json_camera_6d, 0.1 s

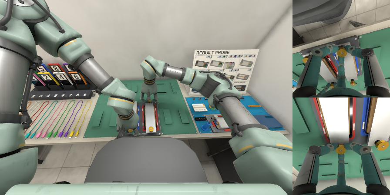R 16 16 621, -1 66 75, -82 -43 37, 19, tips 0 -19 146, 15 8 145, -14 8 145. L -78 162 491, 0 66 75, -96 21 -18, 19, tips 0 19 146, 14 -8 145, -15 -8 145. Base. Head 0 48. Camera 523, 0 -67 -75
{"right": {"position": [0.016, 0.016, 0.621], "rotation": [-0.569, 0.615, -0.546, -0.822, -0.431, 0.371], "gripper": 0.019, "thumb": [0.000, -0.019, 0.146], "index": [0.015, 0.008, 0.145], "middle": [-0.014, 0.008, 0.145]}, "left": {"position": [-0.078, 0.162, 0.491], "rotation": [0.274, 0.721, -0.636, -0.962, 0.207, -0.180], "gripper": 0.019, "thumb": [0.000, 0.019, 0.146], "index": [0.014, -0.008, 0.145], "middle": [-0.015, -0.008, 0.145]}, "base": [0.000, 0.000, 0.000], "head": [-0.001, 0.837]}

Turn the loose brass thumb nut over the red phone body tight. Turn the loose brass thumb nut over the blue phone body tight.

{"right": {"position": [0.017, 0.016, 0.620], "rotation": [-0.700, 0.534, -0.474, -0.714, -0.529, 0.459], "gripper": 0.004, "thumb": [0.000, -0.006, 0.140], "index": [0.002, 0.000, 0.137], "middle": [-0.003, -0.001, 0.138]}, "left": {"position": [-0.078, 0.162, 0.490], "rotation": [0.110, 0.744, -0.659, -0.994, 0.079, -0.077], "gripper": 0.004, "thumb": [0.000, 0.005, 0.140], "index": [0.004, 0.003, 0.137], "middle": [-0.001, 0.001, 0.138]}, "base": [0.000, 0.000, 0.000], "head": [0.000, 0.837]}
